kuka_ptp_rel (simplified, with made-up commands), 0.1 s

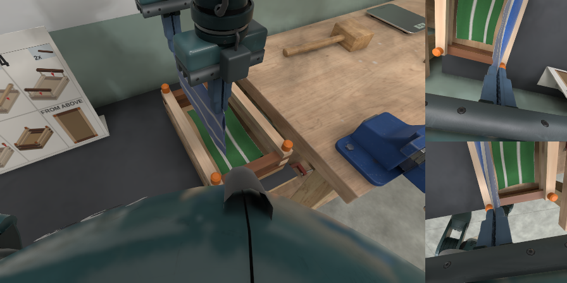R joints 108 12 -90 102 -72 90 56, 355 28 255, 0 0 -100, 58 -82 0, 2. L joints 101 29 -88 78 98 -99 -94, 529 144 254, -1 0 -100, -58 82 0, 2. Torso joints 386. Base. Head 7 54. Camera 101 9 503, 58 7 -81, 12 -99 0

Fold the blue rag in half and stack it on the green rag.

R: GRIP(0.0)
L: GRIP(0.0)
